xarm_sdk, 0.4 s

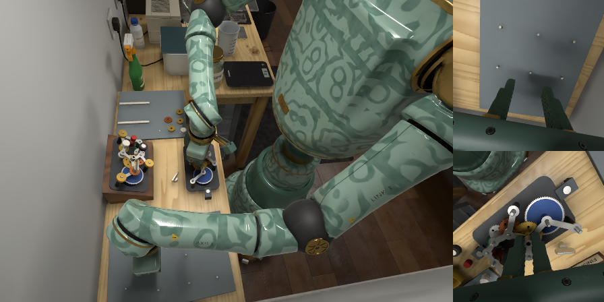R 362 16 71, 1 1 -100, 48 88 1, 11. L 516 260 99, 0 0 -100, 8 100 0, 40. Base. Camera 449 394 731, -22 -50 -84, -97 23 12
right.set_servo_cartesian([361.8, 15.7, 71.4, 179.4, 0.2, 151.3])
right.set_gripper_position(88)
left.set_servo_cartesian([516.3, 259.7, 98.6, 179.8, 0.2, 175.7])
left.set_gripper_position(311)
base.move(0.0, 0.0, 0.0)

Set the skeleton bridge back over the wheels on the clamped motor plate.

right.set_servo_cartesian([361.2, 15.8, 71.0, 179.4, 0.2, 151.3])
right.set_gripper_position(173)
left.set_servo_cartesian([516.4, 259.7, 98.6, 179.8, 0.2, 175.7])
base.move(-0.1, 0.0, 0.0)
